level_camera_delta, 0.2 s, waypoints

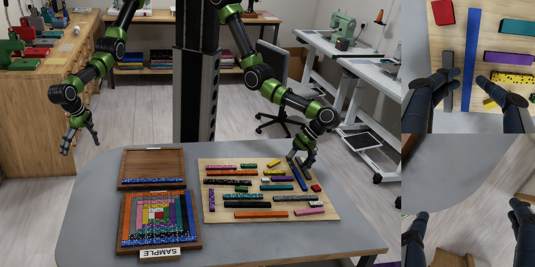R -444 731 1062, -7 98 -19, -62 -19 -76, 126, tips 0 -75 146, 12 74 147, -12 74 147. L 432 775 1042, 0 100 0, -100 0 -8, 24, tips 0 21 146, 12 -20 147, -12 -20 147. Base. Camera 828, 2 52 85, 100 -4 0

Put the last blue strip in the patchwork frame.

R500500500 L499518501500500500501t500499500i500500500m500500500 B500500500
